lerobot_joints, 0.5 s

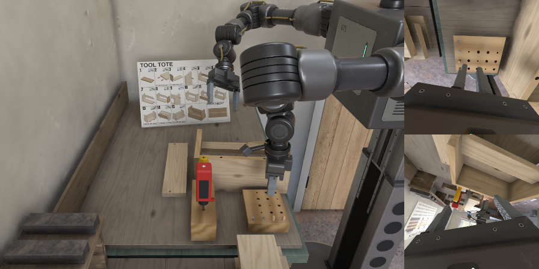R joints 84 56 -97 120 -36 9 36, 464 -154 265, 8 75 -66, -86 -28 -42, 98. L joints 96 15 -126 131 -59 -17 6, 350 156 141, 0 0 -100, -23 -97 0, 22. Torso joints 840. Base. Camera 585 860 741, -4 -86 -51, -100 4 1
{"right_j1.pos": 83.7, "right_j2.pos": 55.9, "right_j3.pos": -96.6, "right_j4.pos": 120.2, "right_j5.pos": -35.8, "right_j6.pos": 8.8, "right_j7.pos": 35.8, "right_grip.pos": 89, "left_j1.pos": 96.2, "left_j2.pos": 15.4, "left_j3.pos": -126.0, "left_j4.pos": 131.2, "left_j5.pos": -59.2, "left_j6.pos": -16.9, "left_j7.pos": 5.8, "left_grip.pos": 20, "t1.pos": 839.6, "forward.pos": 0.0, "left.pos": 0.0, "turn_left.pos": 0.0}

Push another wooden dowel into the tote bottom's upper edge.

{"right_j1.pos": 93.1, "right_j2.pos": 37.2, "right_j3.pos": -102.3, "right_j4.pos": 98.8, "right_j5.pos": -45.9, "right_j6.pos": 14.0, "right_j7.pos": -0.1, "right_grip.pos": 89, "left_j1.pos": 88.9, "left_j2.pos": 22.4, "left_j3.pos": -127.2, "left_j4.pos": 129.7, "left_j5.pos": -60.1, "left_j6.pos": -23.6, "left_j7.pos": -5.1, "left_grip.pos": 20, "t1.pos": 840.3, "forward.pos": 0.0, "left.pos": 0.0, "turn_left.pos": 0.0}
